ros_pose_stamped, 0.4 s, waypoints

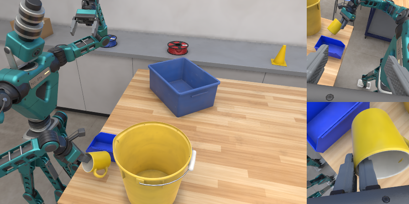R 420 -249 114, 31 45 -84, 83 -56 0, 11. L 265 169 496, 10 -84 -54, -99 -12 0, 94. Camera 829 -829 871, -17 80 -58, 98 22 1
right_pose: {position: {x: 0.4199, y: -0.2494, z: 0.1137}, orientation: {x: -0.847, y: -0.450, z: -0.252, w: 0.132}}
right_gripper: {position: 0.0111}
left_pose: {position: {x: 0.2647, y: 0.1694, z: 0.4956}, orientation: {x: 0.656, y: -0.583, z: 0.358, w: 0.319}}
left_gripper: {position: 0.0940}

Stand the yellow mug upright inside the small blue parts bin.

right_pose: {position: {x: 0.4074, y: -0.2077, z: 0.1629}, orientation: {x: -0.799, y: -0.594, z: -0.079, w: 0.052}}
right_gripper: {position: 0.0002}
left_pose: {position: {x: 0.2644, y: 0.1697, z: 0.4956}, orientation: {x: 0.656, y: -0.583, z: 0.358, w: 0.319}}
